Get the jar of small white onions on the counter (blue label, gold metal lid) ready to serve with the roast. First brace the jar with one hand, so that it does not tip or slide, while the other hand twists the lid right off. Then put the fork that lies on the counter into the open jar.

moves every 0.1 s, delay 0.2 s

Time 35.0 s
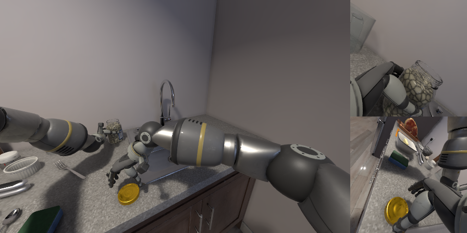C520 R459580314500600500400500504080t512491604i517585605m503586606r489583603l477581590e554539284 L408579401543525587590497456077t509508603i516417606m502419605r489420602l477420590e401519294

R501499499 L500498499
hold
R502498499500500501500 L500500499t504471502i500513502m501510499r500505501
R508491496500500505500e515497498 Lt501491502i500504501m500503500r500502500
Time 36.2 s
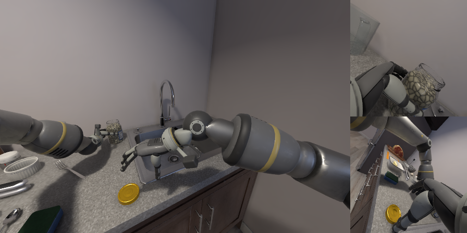C520 R483557304458591503409458504080t512491604i517587605m503587606r489588602l476586587e588546273 L404577394543525587590497457080t510513602i516412605m502412605r488413603l478418589e396518290

R539484488500500516500e531528469 L484486467t501509495i501484490m501488493l499485489
R532487490500499513500e523523473 L486485469500500500500t499506496i501493495r500492495
R525490492500499510500 L488487474i501494495
R514495496500500506500 L493493485t501501499i501497497r500496498l499497497
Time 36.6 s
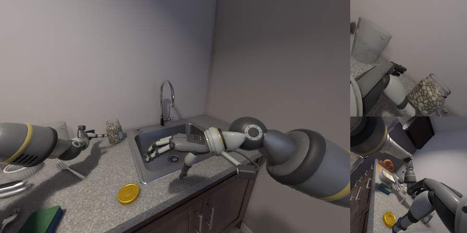C520 R499550299438579503421438503080t512491604i517587605m503587606r489588602l476586587e603558259 L397571380542525587590497457080t511523597i517401599m503398598r489400596l477405580e386514275

R504499499 Lt502500499i501497497
Li500498497l499497497
hold
Li500499498
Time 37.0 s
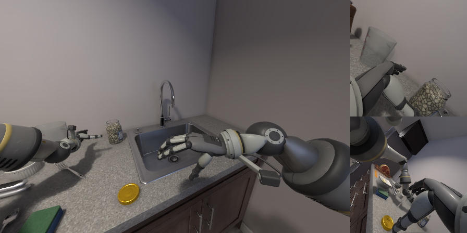C520 R501549298435576503424435503080t512491604i517587605m503587606r489588602l476586587e605560256 L396571378542525587590497457080t512523596i518399599m503397598r489397595l477404580e384512271

L500499500
R500500501 L500499501
R500499501
hold
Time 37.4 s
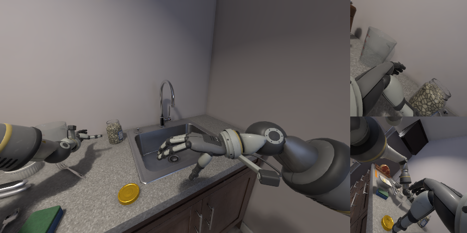C520 R501549299436576503424436503080t512491604i517587605m503587606r489588602l476586587e605560256 L396570378542525587590497457080t512523596i517398597m503397598r489397595l477403579e384512272

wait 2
Lm500501500
Lt501498502i499503502m500514503r500507502
Lt502494505i497508505m500546495r500533504l500516509
Lt501490506i496511506m501559477r501563483l503546507
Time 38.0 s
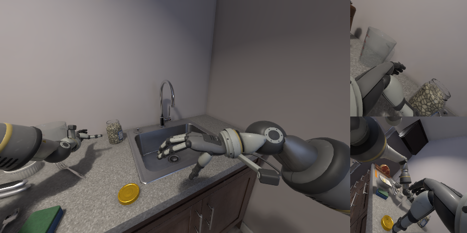C520 R501549299436576503424436503080t512491604i517587605m503587606r489588602l476586587e605560256 L396570378542525587590497457080t513522597i517400598m503405599r489401596l477403579e384511272

Lt500490505i496510505m502549466r502560462l506562485
Lt500493503r501536461l505548461
Lt500496502l502520463
Lt500498501m500502494r501501491
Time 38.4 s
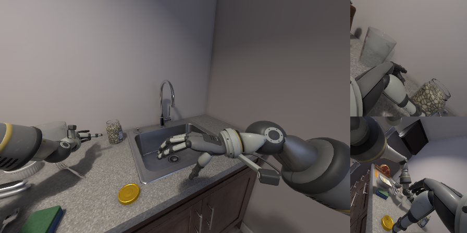C520 R501549299436576503424436503080t512491604i517587605m503587606r489588602l476586587e605560256 L396570378542525587590497457063t513512603i513410603m505462568r491466562l482468561e384511272

Lm500501495r500500496l500500495
Lr500500497l501500498
L500500498500502503500t499492501i500509500r500500498
L500500493500504509500t499490498i500512496
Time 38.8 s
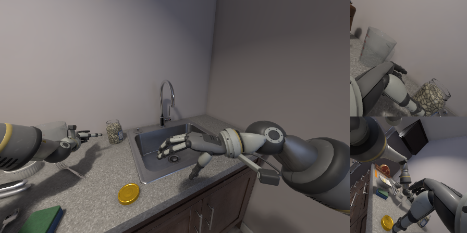C520 R501549299436576503424436503080t512491604i517587605m503587606r489588602l476586587e605560256 L396570378542525587590497457060t513510603i513411604m505463563r491466557l482468551e384511272

L501500489499507515500t499487493i500514492
L502500486498509519500t500488488i500511488
L503501484498511522500t500489488i500510491
L503501482498513524500t501490492i501510495
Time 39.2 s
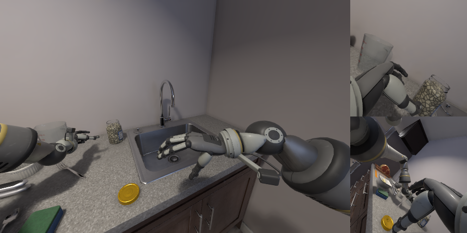C520 R501549299436576503424436503080t512491604i517587605m503587606r489588602l476586587e605560256 L397571372545538581582518446035t513494596i513429595m505464562r492466556l482467550e385507270

L503501481498513526500t501490497i501510499
L503501480498513526500t501492499i501505500
L504501481498514526500t501496500i501505500
L504502481498514526500i500503500
